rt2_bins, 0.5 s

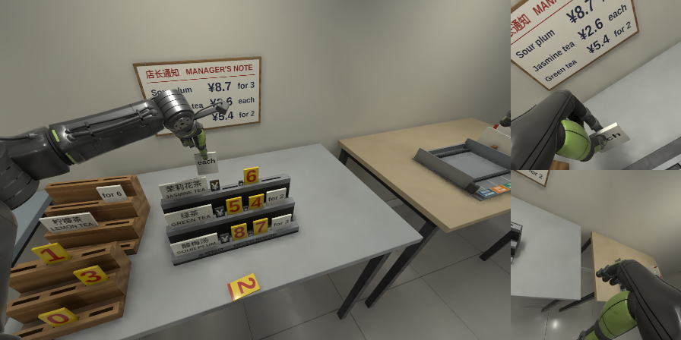R 412 -337 476, 0 0 -100, 100 0 0, 96, tips 15 -12 123, 21 106 124, 4 106 125, -13 107 122, -28 104 102. L 625 249 259, 10 -12 -99, -91 -40 -5, 0, tips 15 -36 124, 17 -52 126, 6 -45 64, -10 -42 58, -22 -41 52. Base. Head 9 37. Camera 109 12 611, 79 12 -61, 15 -99 0

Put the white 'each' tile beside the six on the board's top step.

0 128 127 128 128 128 128 0 128 128 128 128 128 128 128 128 128 128 128 128 128 128 128 166 46 129 127 129 135 254 128 128 128 128 128 128 128 128 128 128 128 128 128 128 128 128 128 128 128 128
